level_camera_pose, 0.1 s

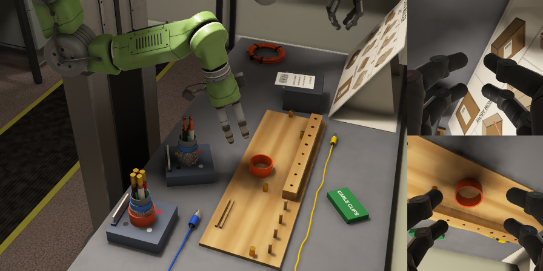R 74 678 924, 29 96 4, -12 0 99, 63, tips 19 -40 146, 18 39 146, -18 39 147, -18 -39 146. L 443 648 1439, 0 100 0, 100 0 2, 15, tips 18 16 147, 18 -15 147, -18 -15 147, -18 15 147. Base. Camera 1626, 0 61 79, 100 0 0
R518669481529596504488500599063t500500500i500500500m500500500r500500500 L611662610500600500600500502015t500500500i500500500m500500500r500500500 B500500500

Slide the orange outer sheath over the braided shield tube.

R529677480534594504488500599063i500501501 Lt500501499
